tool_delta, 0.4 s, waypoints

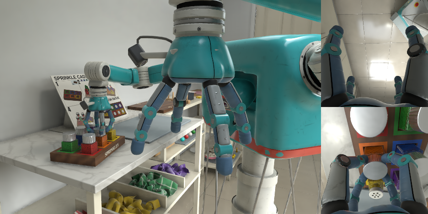R -220 249 866, 0 100 0, -45 0 89, 37, tips 0 -24 122, 26 0 123, 0 27 123, -25 0 122. L 44 98 298, 0 100 0, -27 0 96, 126, tips 0 73 123, 73 0 123, 0 -73 123, -73 0 123. Base. Camera 335, 0 18 98, 100 -1 0

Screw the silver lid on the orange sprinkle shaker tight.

R484505473500501488513t500492500i507500500m500507500r492500500 L500500500 B500500500
